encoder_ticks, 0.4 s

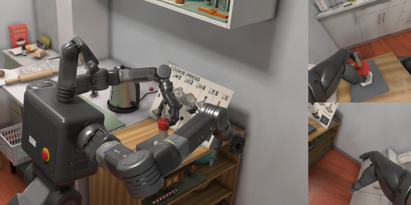R joints 52 119 -27 115 110 -61 11, 370 -468 330, 0 0 -100, 100 0 0, 96, tips 15 -12 123, 23 106 124, 6 106 125, -10 40 66, -21 39 60. L joints 92 15 -76 54 118 -84 -39, 548 14 171, -40 -4 -92, -10 99 1, 48, tips 15 -14 124, 24 -77 125, 6 -77 125, -10 -43 56, -22 -42 51. Torso joints 185. Base. Camera -555 -1137 1114, 59 66 -47, 76 -65 4
2638,3399,1736,3355,3303,1354,2174,96,15,-12,123,23,106,124,6,106,125,-10,40,66,-21,39,60,3092,2224,1187,2659,3393,1088,1600,48,15,-14,124,24,-77,125,6,-77,125,-10,-43,56,-22,-42,51,185,0,0,2048

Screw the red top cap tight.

2638,3399,1736,3355,3303,1354,2174,96,15,-12,123,23,106,124,5,106,125,-10,40,66,-21,39,60,3090,2224,1186,2660,3392,1090,1603,54,16,-10,124,24,-81,125,6,-80,125,-10,-42,56,-21,-42,51,185,0,0,2048
